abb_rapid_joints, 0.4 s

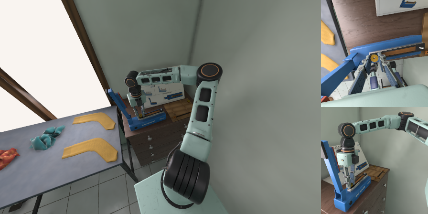R joints -128 -69 -95 111 -72 78 -126, 487 23 113, 1 0 -100, 3 -100 0, 25. Torso joints 370. Base. Camera -7 101 687, 63 -30 -72, -43 -90 0
MoveAbsJ [-128.0,-69.0,-94.6,110.7,-72.0,78.4,-125.9], vmax, fine, tool0;
g_MoveTo 25.2;
Set_torso [369.9];
Set_base [0.0,0.0,0.0];

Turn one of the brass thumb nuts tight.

MoveAbsJ [-128.3,-66.8,-96.3,110.6,-70.4,76.4,-109.9], vmax, fine, tool0;
g_MoveTo 15.3;
Set_base [0.1,0.0,0.0];
